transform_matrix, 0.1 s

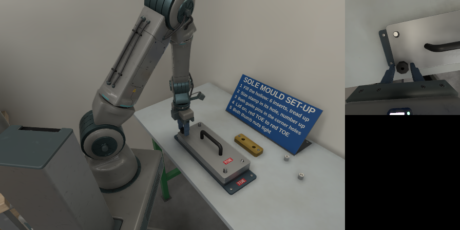R 370 -173 76, -1 0 -100, -80 -60 0, 42. Base. Camera -366 -315 711, 78 20 -59, 18 -98 -9
matrix: 0.600 -0.800 -0.006 0.370 -0.800 -0.600 0.000 -0.173 -0.004 0.005 -1.000 0.076; gripper: 0.042
base: 0.000 0.000 0.000

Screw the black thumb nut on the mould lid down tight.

matrix: 0.898 -0.440 -0.005 0.370 -0.440 -0.898 -0.002 -0.174 -0.004 0.004 -1.000 0.075
